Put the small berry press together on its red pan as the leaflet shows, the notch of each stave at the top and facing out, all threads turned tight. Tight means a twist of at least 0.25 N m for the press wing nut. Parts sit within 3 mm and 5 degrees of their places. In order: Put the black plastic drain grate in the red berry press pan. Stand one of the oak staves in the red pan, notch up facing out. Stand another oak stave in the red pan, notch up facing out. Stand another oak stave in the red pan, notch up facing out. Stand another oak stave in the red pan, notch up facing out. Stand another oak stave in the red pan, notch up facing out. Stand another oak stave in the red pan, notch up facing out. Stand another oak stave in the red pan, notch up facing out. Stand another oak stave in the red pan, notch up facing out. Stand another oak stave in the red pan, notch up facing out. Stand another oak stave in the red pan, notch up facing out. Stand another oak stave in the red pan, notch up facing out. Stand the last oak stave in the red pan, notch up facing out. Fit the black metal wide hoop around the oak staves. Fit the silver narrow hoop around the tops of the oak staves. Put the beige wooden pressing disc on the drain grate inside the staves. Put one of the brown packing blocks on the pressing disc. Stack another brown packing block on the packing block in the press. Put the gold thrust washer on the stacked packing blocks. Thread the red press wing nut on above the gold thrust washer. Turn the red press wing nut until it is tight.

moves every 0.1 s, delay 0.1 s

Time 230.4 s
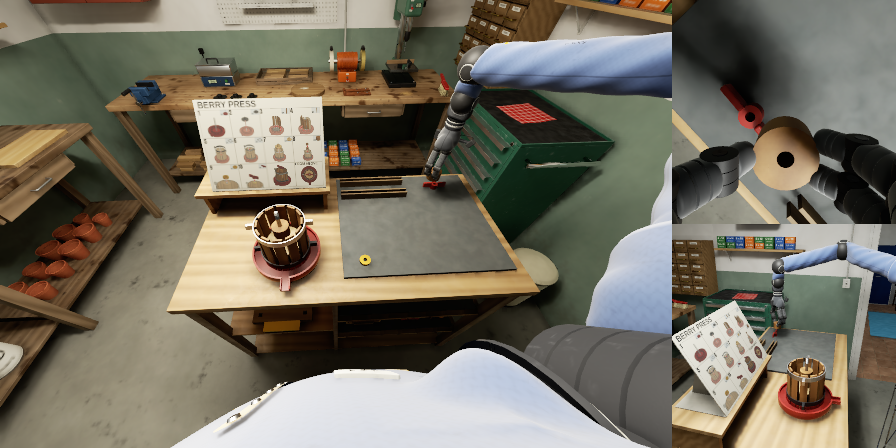C550 R594632431501600501436502423041t500468676i515532678m485530678e648519340 E490550

R440483467e484480509
R440483467e482479510
R440483466e482485511
R441484466e481490513
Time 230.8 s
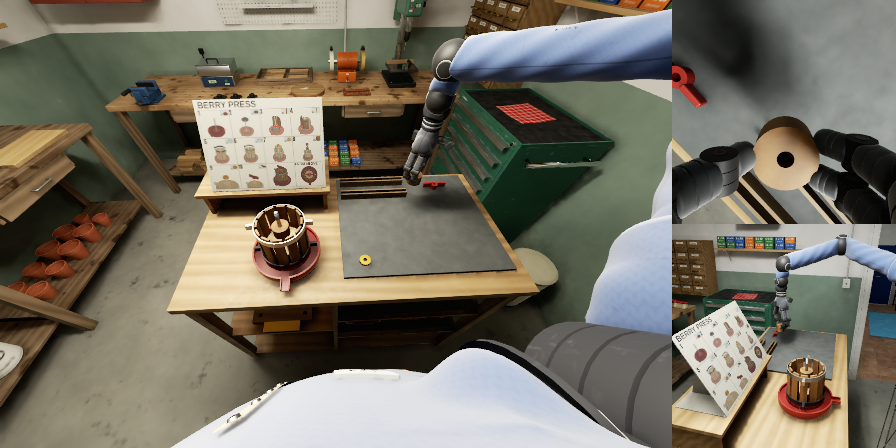C550 R566625416501600501436502423041t500468676i515532678m485530678e641510345 E490550

R441483467e477489515
R440483467e470475514
R440483467e466472514
R441483466e467480515
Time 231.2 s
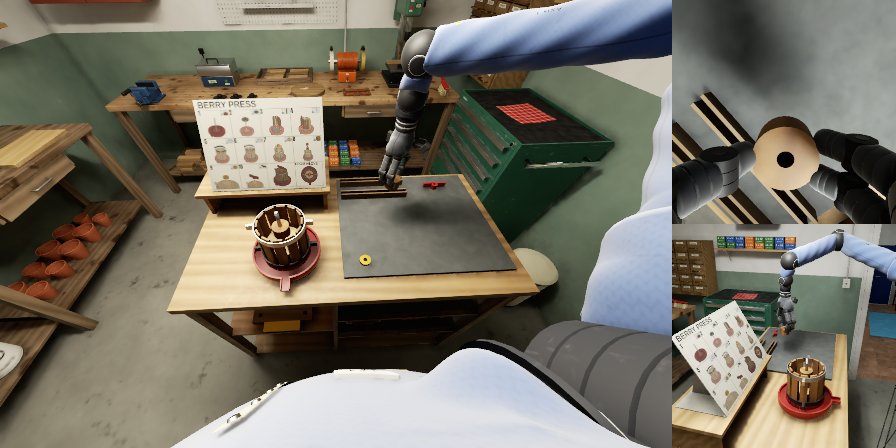C550 R544619404501600501436502423041t500468676i515532678m485530678e632504349 E490550

R440484466e467487516
R441484467e464488516
R441484467e461488516
R441483467e459488516
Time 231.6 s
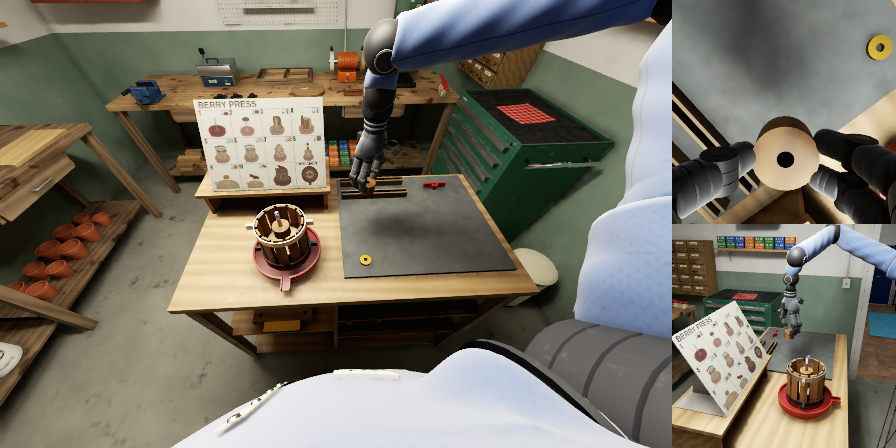C550 R517612389501600501436502423041t500468676i515532678m485530678e612493357 E490550

R440483467e454480512
R440484466e449471507
R440483466e448474505
R441483466e450483507
